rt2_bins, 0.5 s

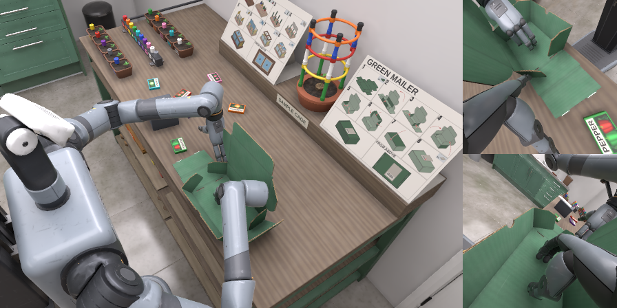R 473 14 819, 0 1 -100, -7 100 1, 50, tips 16 14 123, 26 79 125, 6 82 124, -13 40 66. L 544 267 860, -3 48 -88, -6 88 48, 96, tips 17 16 120, 34 -147 90, 6 -155 99, -22 -144 97. Base. Camera 144 -531 1819, 35 56 -75, 86 -51 2

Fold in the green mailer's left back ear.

0 128 128 128 128 128 128 112 128 128 128 128 128 128 128 128 128 128 128 128 83 101 146 128 128 128 0 128 128 128 127 134 136 128 127 127 128 128 128 128 128 128
